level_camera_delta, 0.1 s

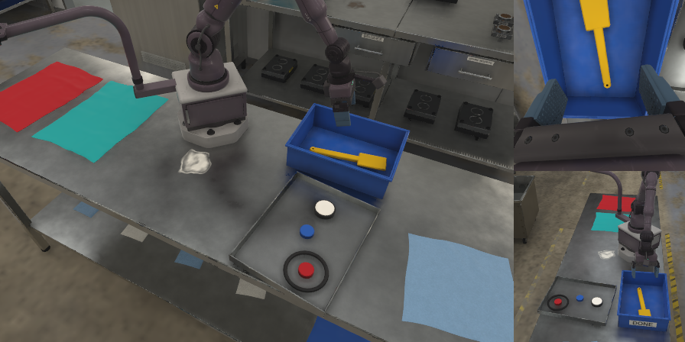R 246 633 833, 26 96 -9, -30 -1 -95, 94. Camera 1664, 0 73 69, 100 1 0

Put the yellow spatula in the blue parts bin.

R499496501500500500500
